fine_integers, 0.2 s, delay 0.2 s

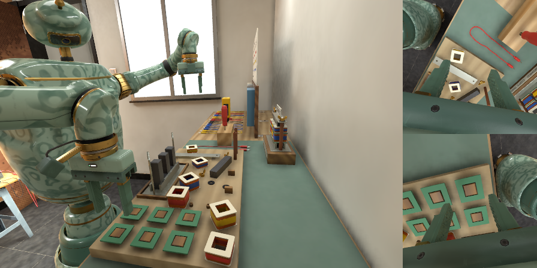R 394 -277 101, 0 1 -100, -100 -1 0, 57. L 420 292 285, 1 0 -100, 93 37 1, 60. Base. Camera 665 -562 348, -24 93 -29, 97 23 -7
39388,-27715,10072,-22256,22108,84,5702,41967,29153,28534,17654,25903,32,6002,0,0,0

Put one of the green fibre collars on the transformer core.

38930,-27893,6925,-22230,22084,57,5702,41934,29101,28564,17627,25925,25,6002,-3,-8,0
